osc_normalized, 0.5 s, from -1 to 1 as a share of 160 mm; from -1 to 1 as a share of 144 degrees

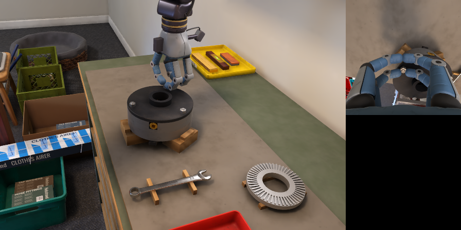R 873 273 105, 0 0 -100, 25 -97 0, 0, tips 18 -8 130, 18 6 130, -18 11 131, -18 -12 131. Base. Camera 617 -377 483, 31 77 -56, 94 -35 4

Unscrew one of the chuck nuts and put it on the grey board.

[-0.081, 0.070, 0.002, 0.001, -0.001, 0.411, 1.00, 0.000, 0.000, 0.000, 0.000, 0.000, 0.000, 0.000, 0.000, 0.000, 0.000, 0.000, 0.000, 0.000, 0.000, 0.000]
